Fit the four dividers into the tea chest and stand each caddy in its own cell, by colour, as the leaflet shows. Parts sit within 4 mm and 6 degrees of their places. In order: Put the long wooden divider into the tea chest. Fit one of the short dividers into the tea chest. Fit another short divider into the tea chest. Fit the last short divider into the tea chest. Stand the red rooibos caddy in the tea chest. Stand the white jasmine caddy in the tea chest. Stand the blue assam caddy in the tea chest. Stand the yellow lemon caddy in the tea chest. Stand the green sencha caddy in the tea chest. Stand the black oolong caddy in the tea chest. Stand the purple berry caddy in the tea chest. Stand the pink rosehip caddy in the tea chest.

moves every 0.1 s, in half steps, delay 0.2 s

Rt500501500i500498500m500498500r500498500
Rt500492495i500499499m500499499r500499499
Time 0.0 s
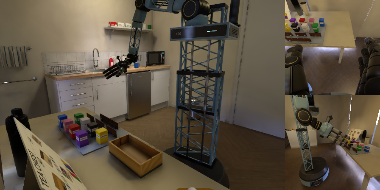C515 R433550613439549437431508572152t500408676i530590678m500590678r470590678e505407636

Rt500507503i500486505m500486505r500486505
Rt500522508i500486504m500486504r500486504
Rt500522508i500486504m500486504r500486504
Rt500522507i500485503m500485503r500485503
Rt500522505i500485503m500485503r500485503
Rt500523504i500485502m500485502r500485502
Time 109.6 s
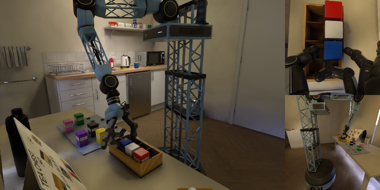C515 R479598420529585455423493437063t500455676i530615665m500541679r470474619e423442502

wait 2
R500484500
R498464502
R486444514498500498500
R470438528496500496500
R448454548494500494500
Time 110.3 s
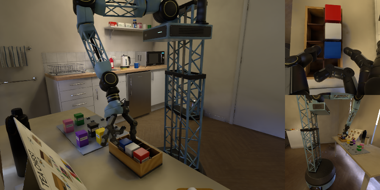C515 R478594421529585455423492437060t500457676i530615665m500540678r470474619e423439502

R436478564492500492500
R426498570490500490500
R422508572490500490500
R424514574490500490500
R426514572490500490500
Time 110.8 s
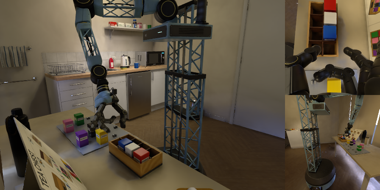C515 R463586435533580450422493437060t500457676i530615665m500540678r470474619e415435528

R432514566490500492500
R440510554492502494500e508546602
R458508540e508530568
R472506526498500498500e506516540
R484502512e502504514
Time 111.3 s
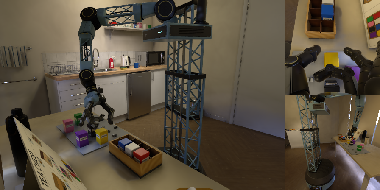C515 R446589451538574444422493438060t500457676i530615665m500540678r470474619e414448561

Re500500502
hold
R502500500
hold
R500510502
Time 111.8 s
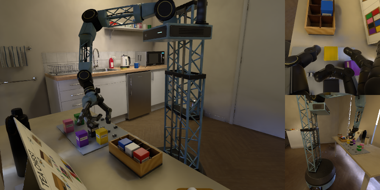C515 R443589454539573444422494438060t500457676i530615665m500540678r470474619e415450567

R500524502
R502538502502500498500
R502546502
R500542502500502500500
R500532502
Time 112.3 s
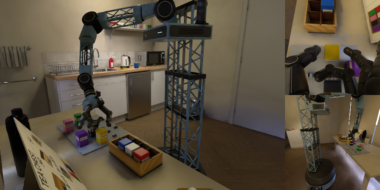C515 R443595454539573444422495438060t500457676i530615665m500540678r470474619e415454566

R500518502
hold
hold
hold
Rt500504500m500496500
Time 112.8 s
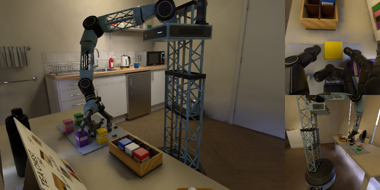C515 R444601454539573444421494439060t500457676i530615665m500540678r470474619e416460566

Rt500510500m500491500
hold
Rm500492500
Rt500504500m500493500
Rt500506499m500492500
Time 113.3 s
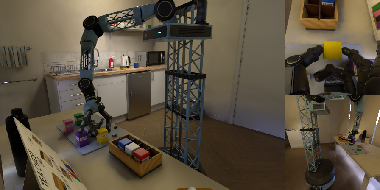C515 R444601455539573444421494439046t500464676i530615665m500533678r470474619e416460566

Rt500508499m500491500
Rt500510498m500490499
Rt500511498m500488498
Rt500512497m500486497
Rt500512497
hold
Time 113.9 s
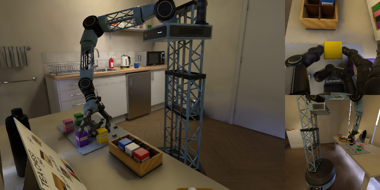C515 R443601455539573444421494439043t500467676i530615665m500533680r470474619e416460566

R500498500
R500486498
R500468498
R502442500
R504422500
R510410492
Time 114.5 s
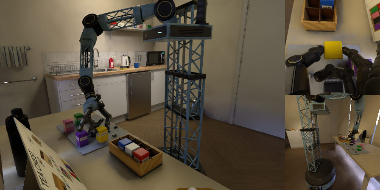C515 R444597454539573444421494439043t500468676i530615665m500534680r470474619e415457566

R522410480
R542436464500498500500
R554466456
R552494458
R540506466
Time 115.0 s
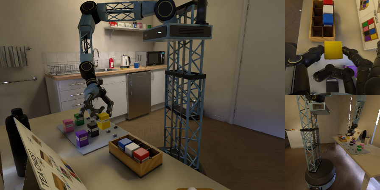C515 R450577449538574444422494438043t500468676i530615665m500534680r470474619e414438563

R524512480
R510512492
R504508498
R502504500
hold
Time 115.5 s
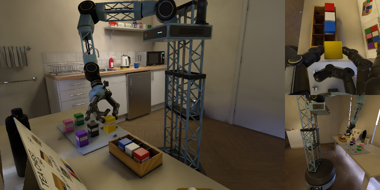C515 R457579443539573444422494438043t500468676i530615665m500534680r470474619e413440555

hold
hold
R508500490498500498500
R518502478498500494500
R530504464498502490500
R536508456496504486500
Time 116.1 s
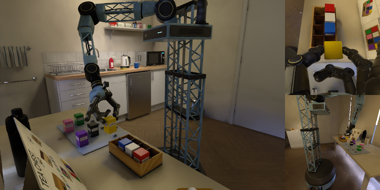C515 R458579442539572443422494438043t500468676i530615665m500534680r470474619e413441555

R536516458496504486500
R528524466496504488500
R518524480496502492500
R508522492
R502518498
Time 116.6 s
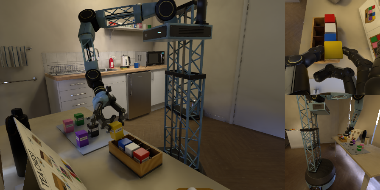C515 R467583432546566441420502440043t500468676i530615665m500534680r470474619e414453551

R498516500
R494512500
R492508502
R498510500502500506500
R506518500502500510500
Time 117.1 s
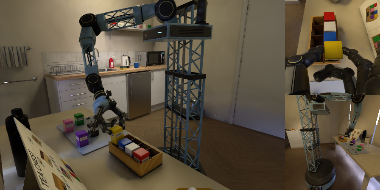C515 R466588432546566440420502440043t500468676i530615665m500534680r470474619e415459552

R512526498500500516500
R516534500500500520500
R514536500502502518500
R510536500502502512500
R504526502
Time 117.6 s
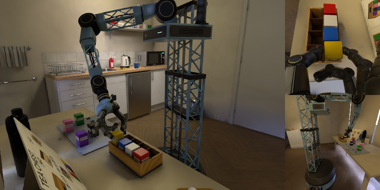C515 R468594431538571440420493440043t500468676i530615665m500534680r470474619e415460547

R500512502
R500504500
hold
hold
hold
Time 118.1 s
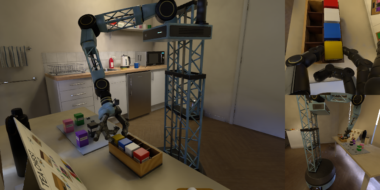C515 R469599432535572441420490441043t500468676i530615665m500534680r470474619e415462544

R500500500t500485500m500507500
Rm500510500
Rt500485499m500510500
Rt500491499m500504499
R500500500t500499500m500499499
Rt500503500
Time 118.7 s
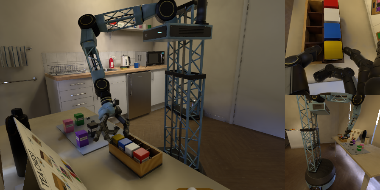C515 R469599432535572441420490441063t500455676i530615665m500542680r470474619e415462543

Rt500505500m500498499
Rm500499499
hold
hold
R500484500
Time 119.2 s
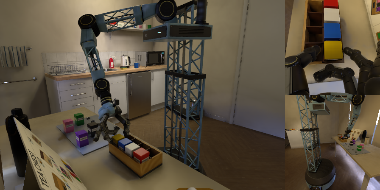C515 R469599431535572441420490441060t500456676i530615665m500540678r470474619e415462543

R498466502
R490444512500508500500
R480434526500520500500
R462444544500530500500
R450466560502534498500
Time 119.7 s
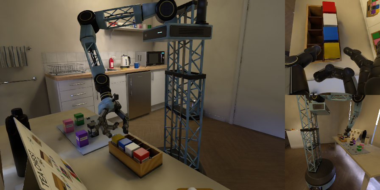C515 R468591433533573439418490444060t500457675i530615665m500540678r470474619e414456545

R440488568502536498500
R438498568500538498500
R440504568500538498500
R440504570500538500500
R440506568502538500500
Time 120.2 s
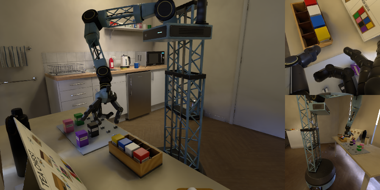C515 R453585449513573433404492473060t500457675i530615665m500540678r470474619e415450567

R440506568502538500500
R440504568502538500500
R440504568502538500500
R438506568502538500500
R438506566500538498500
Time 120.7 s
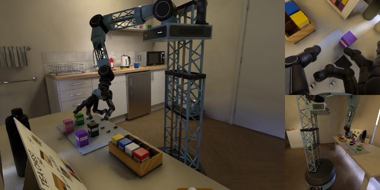C515 R437586467490574433400493506060t500457675i530615665m500540678r470474619e421454591

R440506566500538500500
R440504568502538500500
R440504566502538500500
R438504566502538500500
R438506566502538500500
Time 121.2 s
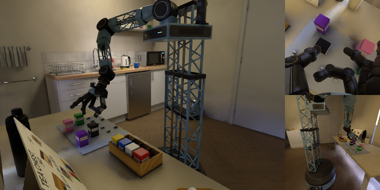C515 R420587484470575441408494539060t500457675i530615665m500540678r470474619e429457608

R438504566502540500500
R438504564502538500500
R440506564502536500500
R446506558502532500500
R454504550502524500500
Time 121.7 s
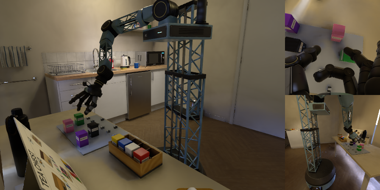C515 R403588502452576455427494568060t500457675i530615665m500540678r470474619e435459619

R466502536502514500500
R476500524
R490500510500502500500
hold
hold
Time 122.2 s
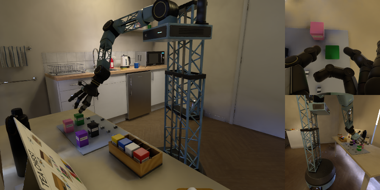C515 R394589512447576463437494578060t500457675i530615665m500540678r470474619e438458622

hold
R500514500e506520502
R500530500
R500544500
R500546498
R500542498
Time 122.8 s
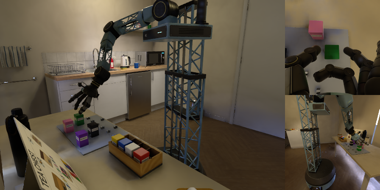C515 R394592512447576463438494578060t500457675i530615665m500540678r470474619e439461623

R500528500
R500514502
hold
R502502500
hold
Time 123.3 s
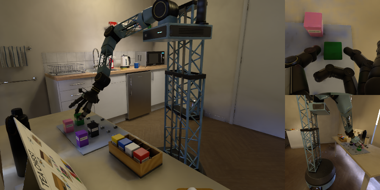C515 R393601512447576463437494578060t500457675i530615665m500540678r470474619e440469622

Rt500510500m500491500
hold
Rm500491500
Rm500493500
Rt500505500m500491499
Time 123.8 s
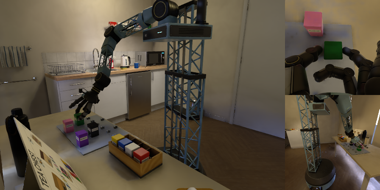C515 R394601512447576463438494578048t500463676i530615665m500534678r470474619e440469622

Rt500508500m500489499
Rt500510500m500488498
Rt500512499m500487497
Rt500513498
Rt500513496
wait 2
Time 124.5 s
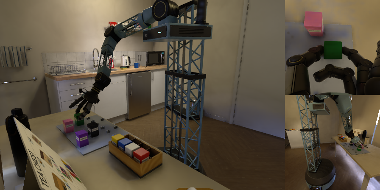C515 R394601512447576463438494578043t500467677i530615665m500533679r470474619e440469622

R500484500
R500466500
R500436498
R506416494e490428508
R524408482e490432502
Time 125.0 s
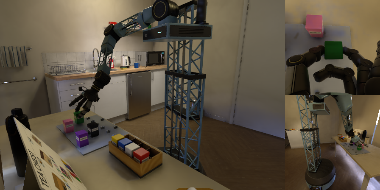C515 R394596512447576463438494578042t500468676i530615665m500534680r470474619e439466622

R546416466e488448494
R568442448e484482480
R582466438e482516468
R588486434e482544460
R592496432e482560454
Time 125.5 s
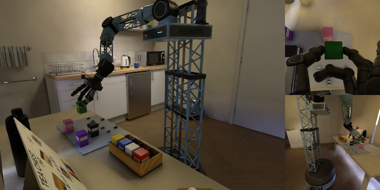C515 R405577504447576463438494578042t500469676i530615665m500534680r470474619e436452621

R592502432e482566450
R592502432e484572442
R592502432e484574436
R590500434e488576432
R582500440e480556420
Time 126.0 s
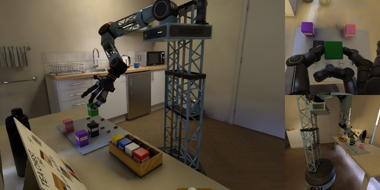C515 R428576487447576463438494578042t500469676i530615665m500534680r470474619e432466610

R576500444e464524396
R570502448e456502374
R566502450e468510386
R564500452e482522396
R566498454e484518388
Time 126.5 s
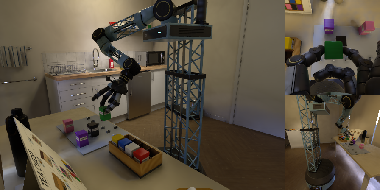C515 R449576472446576463438494578042t500469676i530615665m500534680r470474619e424477586

R566500452502500500500e490524392
R564502450e504540408
R564500454e504530400
R566498456e504516388
R566500452e506508378
